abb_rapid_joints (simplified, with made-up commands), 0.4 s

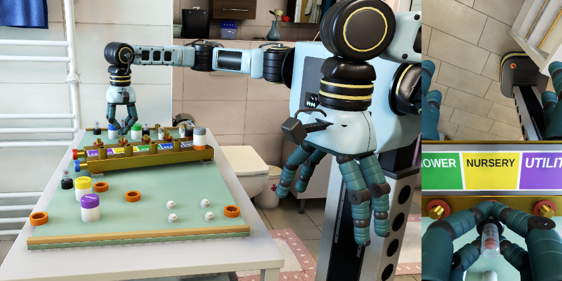R joints 87 74 -84 86 -91 93 -159, 479 -460 108, 0 0 -100, 99 -16 0, 0, tips 20 -4 129, 19 3 130, -19 2 130, -19 -4 131. L joints 122 61 -109 98 -74 96 -54, 472 309 207, 0 0 -100, 0 -100 0, 112, tips 19 66 131, 19 -66 131, -19 -66 131, -19 66 131. Torso joints 664. Base. Camera 839 589 432, -52 -80 -31, -84 53 4
T_ROB_R: MoveAbsJ [87.4,74.1,-83.9,85.6,-91.0,93.2,-159.2], v10, fine, tool0;
T_ROB_R: g_MoveTo 0.0;
T_ROB_R: Set_thumb [19.9,-3.8,129.3];
T_ROB_R: Set_index [18.6,2.7,130.2];
T_ROB_R: Set_middle [-18.6,2.2,129.7];
T_ROB_R: Set_ring [-18.6,-3.7,130.6];
T_ROB_L: MoveAbsJ [121.7,61.0,-109.3,98.2,-74.1,96.4,-54.4], v10, fine, tool0;
T_ROB_L: g_MoveTo 111.7;
T_ROB_L: Set_thumb [18.6,66.1,131.0];
T_ROB_L: Set_index [18.6,-66.1,131.1];
T_ROB_L: Set_middle [-18.6,-66.1,131.1];
T_ROB_L: Set_ring [-18.6,66.1,131.0];
Set_torso [664.1];
Set_base [0.0,0.0,0.0];

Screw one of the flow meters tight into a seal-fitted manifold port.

T_ROB_R: MoveAbsJ [85.8,73.8,-84.3,85.0,-91.3,91.2,-167.8], v40, fine, tool0;
T_ROB_R: g_MoveTo 0.5;
T_ROB_R: Set_thumb [18.7,27.9,102.6];
T_ROB_R: Set_index [18.6,-42.0,77.4];
T_ROB_R: Set_middle [-18.6,-42.0,77.7];
T_ROB_R: Set_ring [-18.6,42.1,76.7];
Set_base [0.0,0.3,0.0];
